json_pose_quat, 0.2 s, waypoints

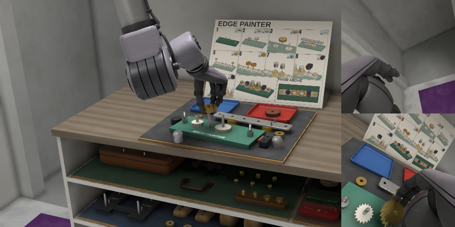R 360 -403 101, 0 0 -100, 81 -59 0, 40, tips 15 19 124, 23 74 125, 5 74 125, -12 42 56, -28 39 51. L 592 425 230, 0 0 -100, -100 0 0, 96, tips 15 12 123, 26 -105 124, 5 -106 125, -16 -106 122, -40 -102 103. Base. Camera -985 -478 599, 92 13 -36, 11 -99 -7
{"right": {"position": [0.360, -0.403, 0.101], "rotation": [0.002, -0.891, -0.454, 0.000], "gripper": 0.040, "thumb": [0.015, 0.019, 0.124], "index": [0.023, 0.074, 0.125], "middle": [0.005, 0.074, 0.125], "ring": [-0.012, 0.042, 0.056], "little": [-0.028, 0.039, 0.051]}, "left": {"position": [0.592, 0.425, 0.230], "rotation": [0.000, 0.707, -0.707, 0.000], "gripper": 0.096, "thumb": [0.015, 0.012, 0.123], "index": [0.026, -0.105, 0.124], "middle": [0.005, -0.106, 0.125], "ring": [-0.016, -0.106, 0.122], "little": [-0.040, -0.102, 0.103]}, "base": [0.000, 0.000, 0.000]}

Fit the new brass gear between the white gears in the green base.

{"right": {"position": [0.360, -0.403, 0.096], "gripper": 0.025, "thumb": [0.017, 0.041, 0.119], "index": [0.022, 0.063, 0.123], "middle": [0.005, 0.063, 0.122], "ring": [-0.011, 0.041, 0.056], "little": [-0.027, 0.039, 0.051]}}
